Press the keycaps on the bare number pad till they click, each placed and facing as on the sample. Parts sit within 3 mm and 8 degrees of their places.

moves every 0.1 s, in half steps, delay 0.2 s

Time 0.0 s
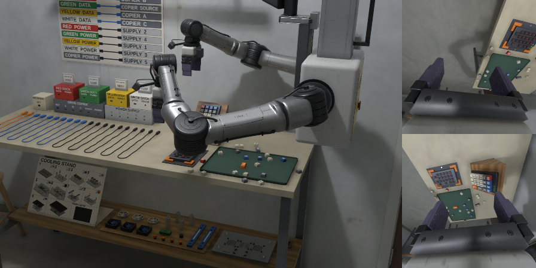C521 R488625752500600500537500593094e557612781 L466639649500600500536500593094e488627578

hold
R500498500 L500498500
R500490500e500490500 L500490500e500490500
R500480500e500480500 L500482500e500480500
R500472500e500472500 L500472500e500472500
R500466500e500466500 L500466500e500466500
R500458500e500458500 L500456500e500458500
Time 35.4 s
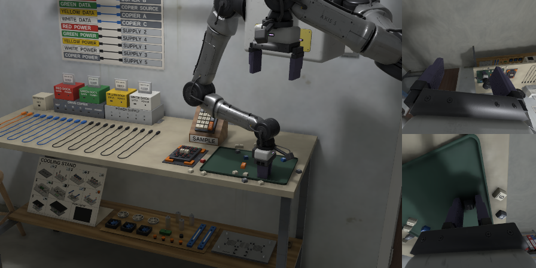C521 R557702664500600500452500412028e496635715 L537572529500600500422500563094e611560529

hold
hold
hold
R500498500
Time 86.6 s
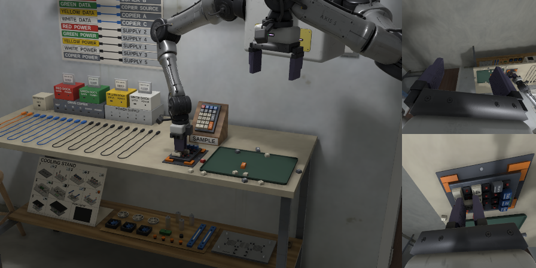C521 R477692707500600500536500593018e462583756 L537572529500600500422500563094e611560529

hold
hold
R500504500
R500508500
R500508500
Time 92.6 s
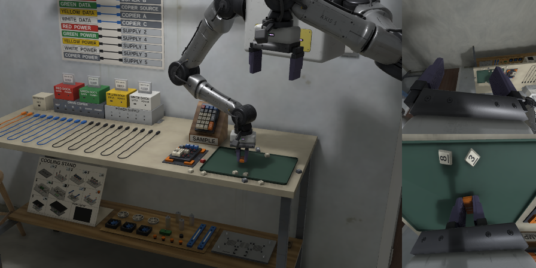C521 R537694687500600500401500516018e480619737 L537572529500600500422500563094e611560529

R442496517502410500500
R444502516502408500500
R444500516500408500500
R442500517500406500500e447454483
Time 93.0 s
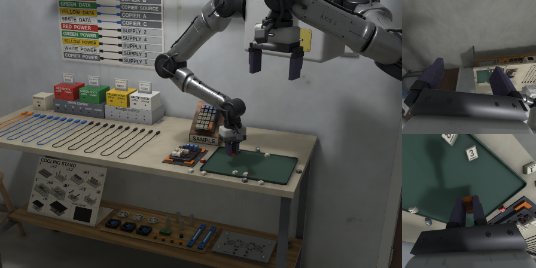C521 R526690690500600500410500456018e466611733 L537572529500600500422500563094e611560529

R442500517500406500500e451454481
R444500516500408500500
R444500516500408500500
R444500516500406500500
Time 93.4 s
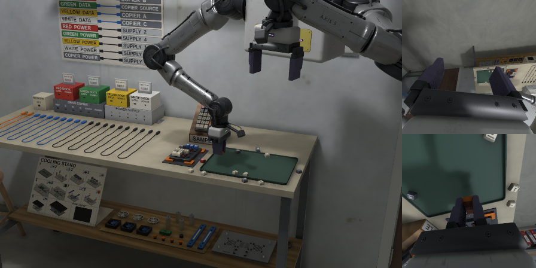C521 R514690693500600500459500409018e455601730 L537572529500600500422500563094e611560529

R442500517500406500500
R444500516502408500500
R444500516502408500500e480460501
R445502514500410500500e488464514
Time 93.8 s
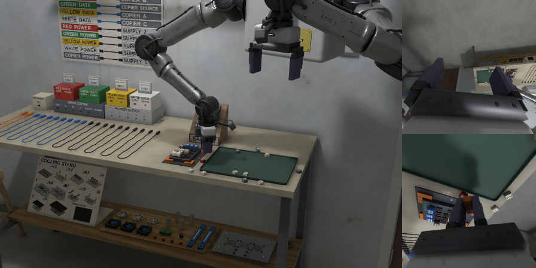C521 R502690697500600499527499404018e448591728 L537572529500600500422500563094e611560529

R450504515500418500500e492470517
R459506512500434500500e496480515
R471508508500452500500e499488510
R480508505498468500500
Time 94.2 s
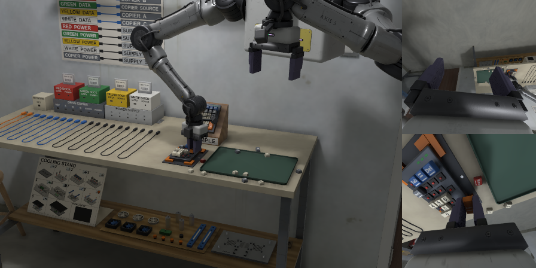C521 R490691700500600500580500440018e445584730 L537572529500600500422500563094e611560529

R490506503498482500500
R496504501
hold
hold
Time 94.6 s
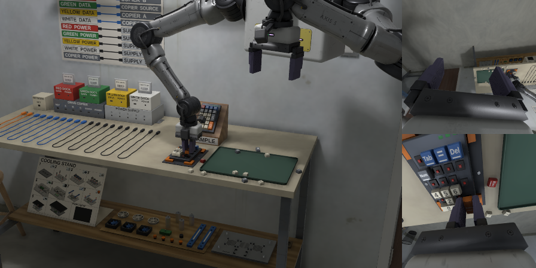C521 R486692702500600500593500462018e445582731 L537572529500600500422500563094e611560529

R500500500
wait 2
R500504500
R500508500
R500508500
R500506500502500500514
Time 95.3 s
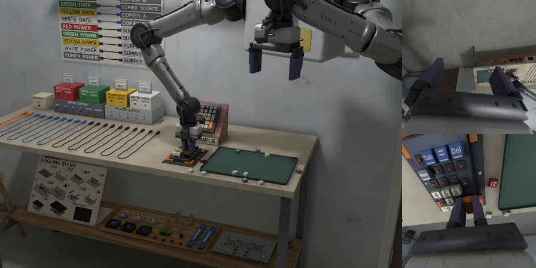C521 R486693701500600500593500463018e445582731 L537572529500600500422500563094e611560529

R500502500502500500505
hold
hold
hold
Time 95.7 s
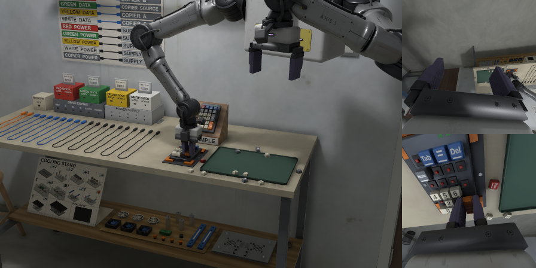C521 R486694701500600500593500463021e445583730 L537572529500600500422500563094e611560529

hold
R502500500
R515492494
R527486490
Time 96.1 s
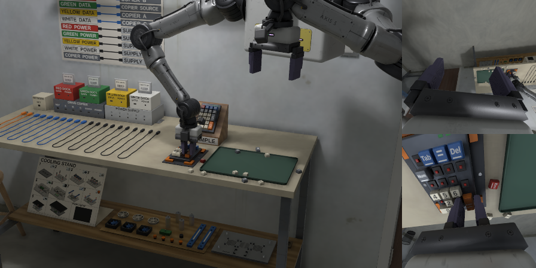C521 R486694701500600500593500463023e445583730 L537572529500600500422500563094e611560529

R521494491
R508508497
R500514500
R500514502
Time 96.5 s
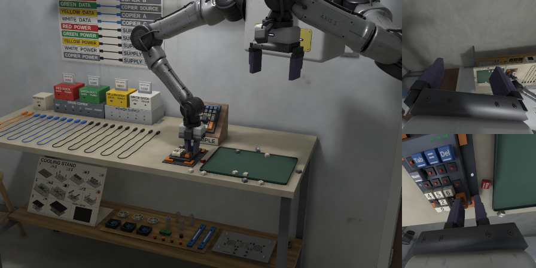C521 R489693700500600500593500463023e445584730 L537572529500600500422500563094e611560529

R500510500
hold
hold
R500494502500500500505
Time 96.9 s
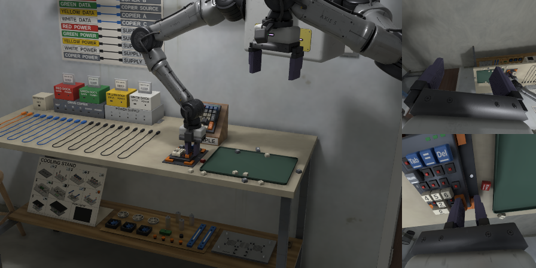C521 R490694700500600500593500463022e445586729 L537572529500600500422500563094e611560529

R502482502500502500500
R513478506500516498500
R528482512500534498500
R552488521500556500500
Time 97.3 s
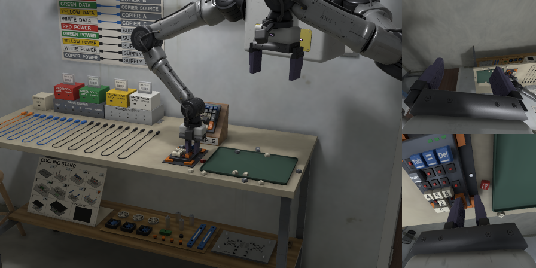C521 R490692700500600500592500461025e445585730 L537572529500600500422500563094e611560529

R568492526500576500500
R579496531500590500500
R584498532500596500500
R586500534500598500500e544544526
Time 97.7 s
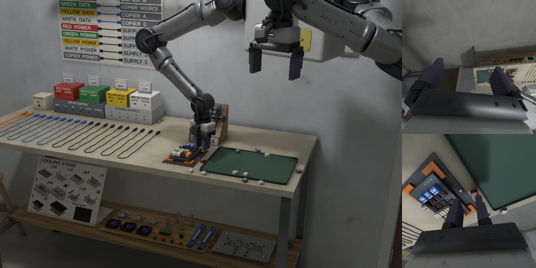C521 R502690705500600500565500424027e449587735 L537572529500600500422500563094e611560529

R584500534500596500500e546542526
R584500532500596500500e551540531
R584500534500598500500e557538534
R584500534500598500500
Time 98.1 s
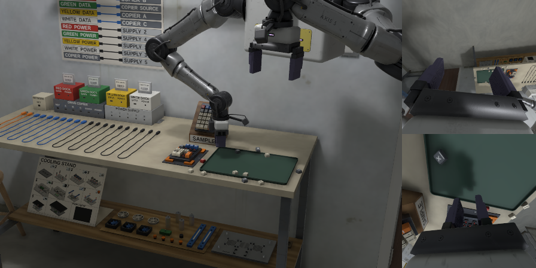C521 R520689712500600500499500400027e458596741 L537572529500600500422500563094e611560529

R586500534500598500500
R586500534500598500500
R584502532500596500500
R579506531500592500500e574520536
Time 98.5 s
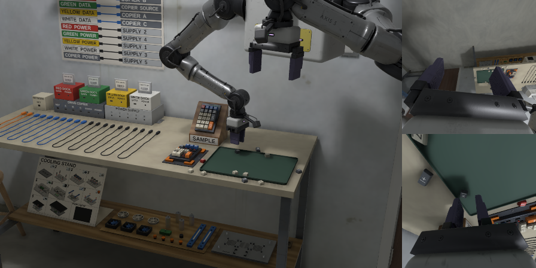C521 R538690719500600500432500426027e471603749 L537572529500600500422500563094e611560529

R573514530500584500500e571518530
R558522524500568500500e562516523
R543526518500552500500e551512515
R526526510500532500500
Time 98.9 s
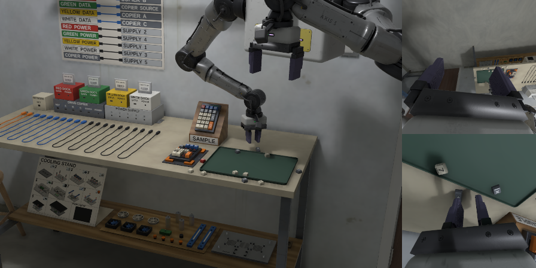C521 R555692726500600500402500482027e487608757 L537572529500600500422500563094e611560529

R515522504500516500500
R504514501500506500500
hold
hold
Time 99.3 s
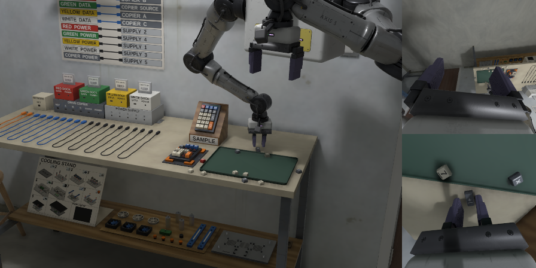C521 R560697728500600500400500504027e496610759 L537572529500600500422500563094e611560529

hold
hold
R499512504500502500500
R497524507
R499526504
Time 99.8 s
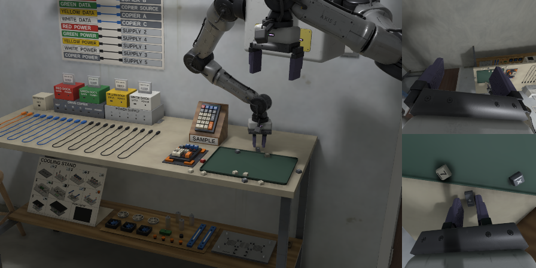C521 R560697728500600500400500504027e496610759 L537572529500600500422500563094e611560529

R498522500
R500512500
R500506500500500500487
hold
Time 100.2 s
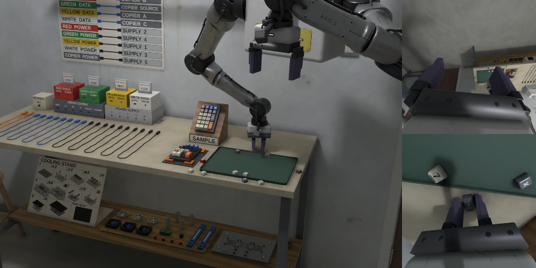C521 R559702729500600500400500505027e497612758 L537572529500600500422500563094e611560529

R500500500
hold
hold
hold
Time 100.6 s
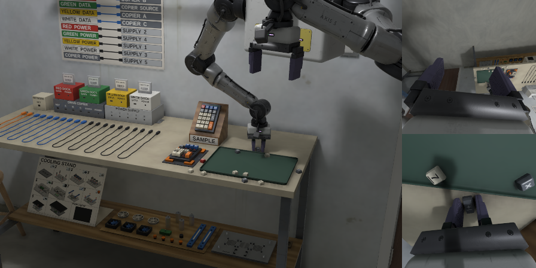C521 R559703729500600500400500505027e497612758 L537572529500600500422500563094e611560529

R500498500
R500486500500500500496
R498472500500498500500
R486460498500484500500
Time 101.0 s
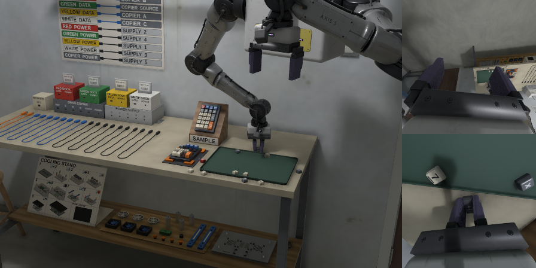C521 R559703729500600500400500505018e497612758 L537572529500600500422500563094e611560529

R471454492500466500500
R447458485500442500500
R430470480500422500500e421480473
R420484479500410500500e418480463
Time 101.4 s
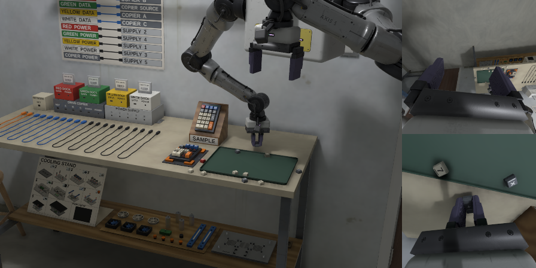C521 R556695728500600500400500492018e492608759 L537572529500600500422500563094e611560529

R418496478500404500500e422478461
R416500478500404500500e428474462
R416500476500402500500
R416500478500402500500
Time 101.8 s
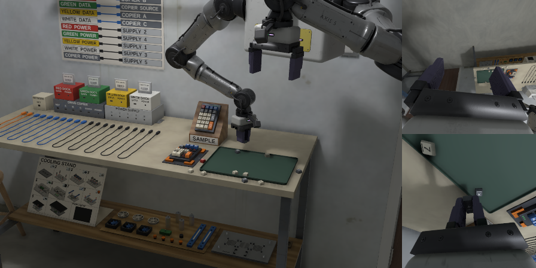C521 R540690724500600500425500434018e475604753 L537572529500600500422500563094e611560529

R416500478500404500500
R416502478500404500500
R416502478500402500500
R416500478500402500500
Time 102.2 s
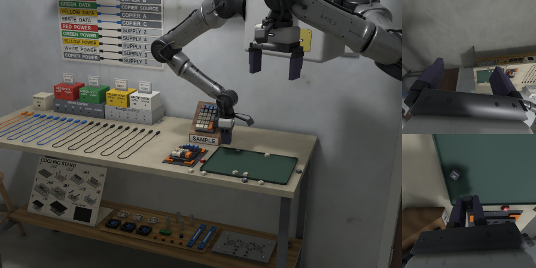C521 R522690719500600500487500401018e461596746 L537572529500600500422500563094e611560528

R418500478500404500500e458458474
R420502479500408500500e464462473
R426504480500414500500e471466478
R441506486500432500500e479476483
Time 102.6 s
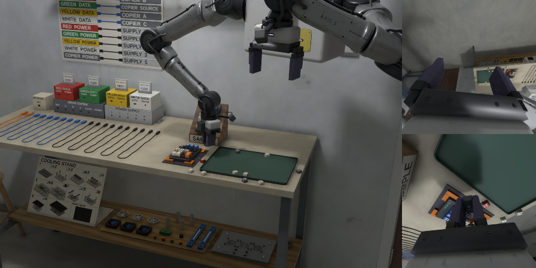C521 R504690714500600500555500417018e452587741 L537572529500600500422500563094e611560528

R458508488500450500500
R473508492500468500500
R485506496500482500500
R496504499498492500500
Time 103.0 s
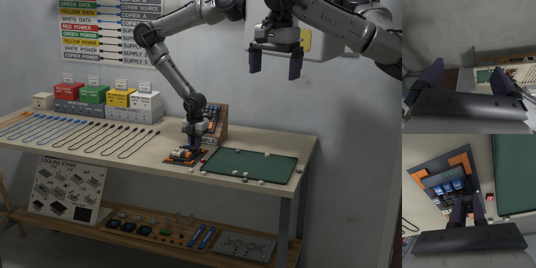C521 R491692711500600500589500455018e447582736 L537572529500600500422500563094e611560529

R500502500
hold
hold
hold
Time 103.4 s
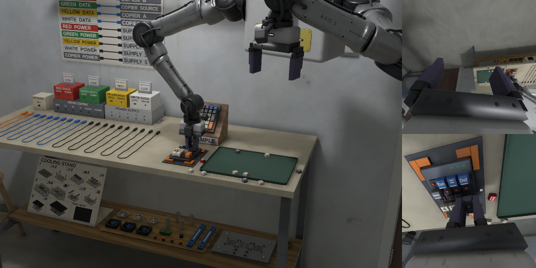C521 R489693710500600500593500463018e446581736 L537572529500600500422500563094e611560529

R500504500
R500508498
R500508498502498500500
R500506500502498500514
R500502500500500500505
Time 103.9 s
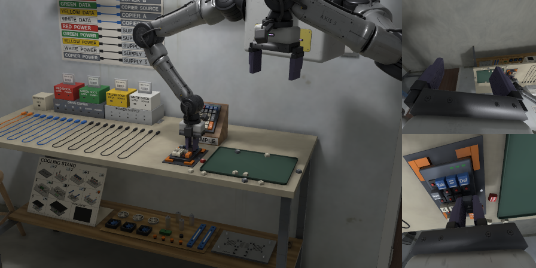C521 R489694710500600500593500463018e446582735 L537572529500600500422500563094e611560529

hold
hold
hold
hold
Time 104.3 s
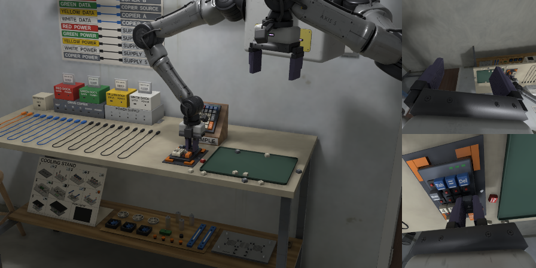C521 R489694710500600500593500463019e446583735 L537572529500600500422500563094e611560529

R502498500
R513492494
R525486490
R521494491
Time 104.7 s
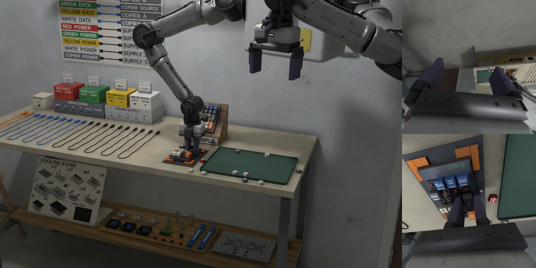C521 R490694710500600500593500463023e446583735 L537572529500600500422500563094e611560529

R508508497
R500516498
R500514500
R500508500
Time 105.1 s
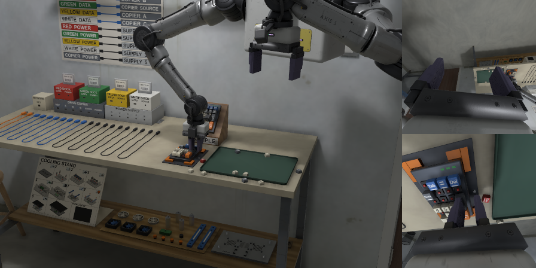C521 R493694709500600500593500463023e447584734 L537572529500600500422500563094e611560529

R500508500
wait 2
R500494500500500500505
R502482498500502500500
R509478493500516500500
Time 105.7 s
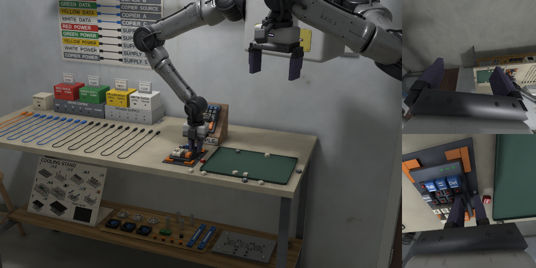C521 R493694709500600500593500463023e447585733 L537572529500600500422500563094e611560529

R518482485500536500500
R533488475500560498500
R542492466500580500500
R549496459500594500500
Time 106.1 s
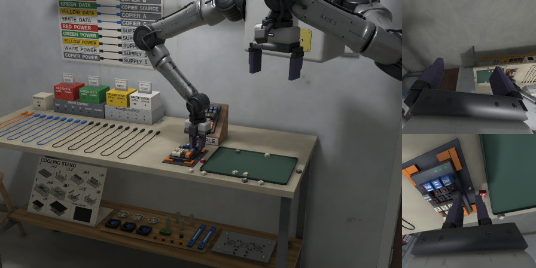C521 R496690706500600500585500447027e447584735 L537572529500600500422500563094e611560529

R551500458500598500500
R553500458500600500500e525550490
R552500456500602500500
R550500456500602500500
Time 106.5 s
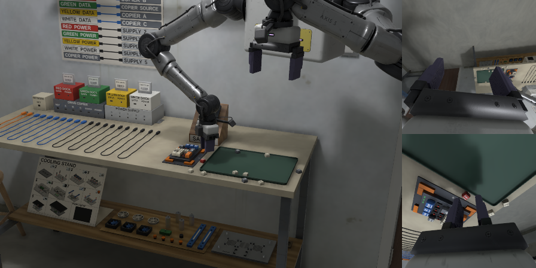C521 R506690698500600500531500405027e451592735 L537572529500600500422500563094e611560529

R553500458500600500500
R553500458500600500500
R552500456500600500500
R550500456500600500500
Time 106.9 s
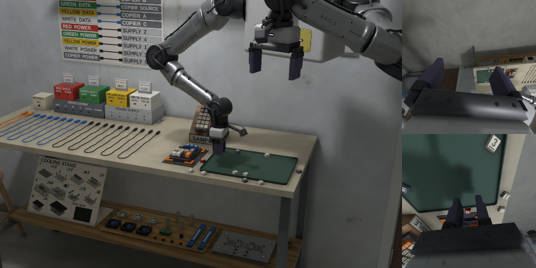C521 R517690688500600500458500409027e459604733 L537572529500600500422500563094e611560528

R551500458500600502500e561552499
R551500458500602502500e569550500
R550502456498600500500e575548503
R549506459498596500500e579546505
